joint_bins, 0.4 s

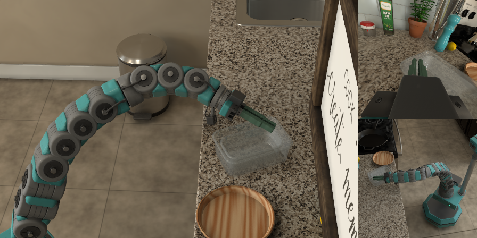R joints 31 9 -9 12 -41 19 53, 661 -406 982, 37 -88 -31, -90 -41 11, 5. Torso joints 214. Camera -253 -1161 2108, 45 57 -68, 76 -65 -4

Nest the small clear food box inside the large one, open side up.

128 128 128 128 128 128 128 41 128
